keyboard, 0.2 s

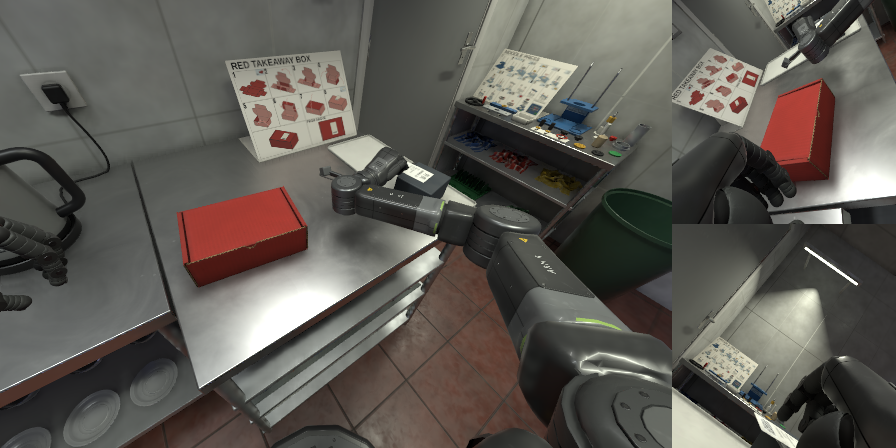R 186 389 615, 56 59 58, 40 -81 43, 16, tips 15 25 124, 15 68 126, 6 44 74, -10 40 66, -21 39 59. L -327 276 150, 7 99 12, -51 14 -85, 20, tips 15 -30 125, 21 -64 125, 4 -64 126, -13 -65 121, -27 -67 109. Base. Head -24 38. Camera 1279, 4 71 70, 100 -6 0

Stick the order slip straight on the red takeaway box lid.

R> d10 f3 w11 x1
